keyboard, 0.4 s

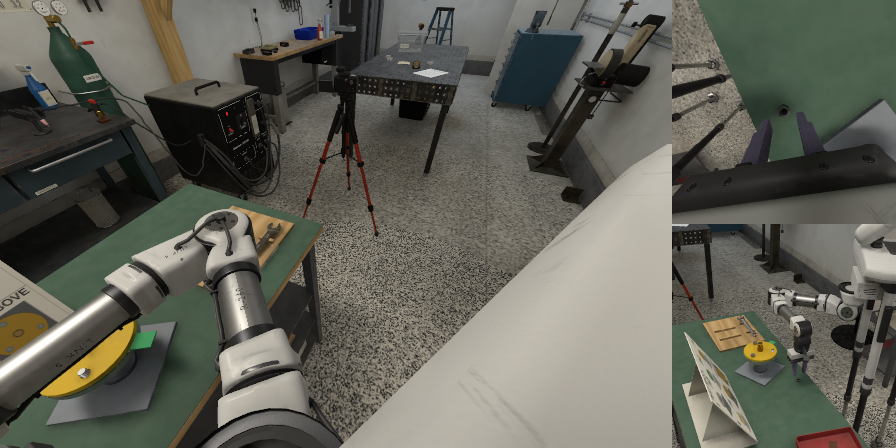R -381 518 -3, 0 100 0, -90 0 44, 35. Base. Camera 575, 0 68 73, 100 0 0

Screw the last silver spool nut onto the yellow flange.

> f18 e1
